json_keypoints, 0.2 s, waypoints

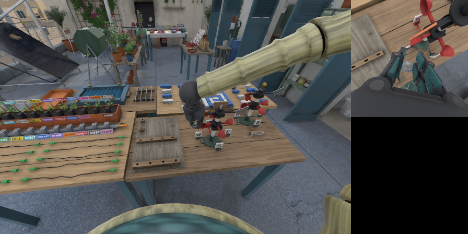R 604 -104 226, 30 -23 -93, -59 -81 1, 27. Base. Camera 134 0 677, 75 0 -66, 1 -100 0
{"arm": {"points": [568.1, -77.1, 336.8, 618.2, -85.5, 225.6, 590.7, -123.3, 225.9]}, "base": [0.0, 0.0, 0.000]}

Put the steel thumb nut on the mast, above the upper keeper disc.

{"arm": {"points": [559.1, -160.0, 401.6, 608.2, -139.8, 292.2, 605.2, -180.0, 290.8]}}
